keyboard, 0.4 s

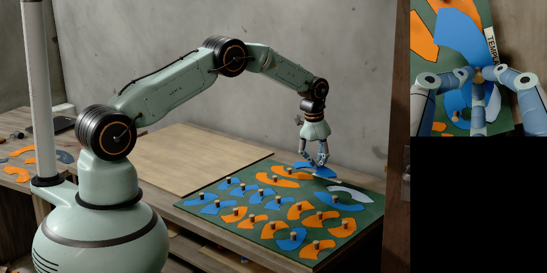R 314 733 1635, 8 100 6, 100 -8 -4, 11, tips 0 -14 146, 12 6 146, -11 6 146. Base. Camera 817, -2 36 93, 100 6 0

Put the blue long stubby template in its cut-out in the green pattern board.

> d65 f4 s64 x11
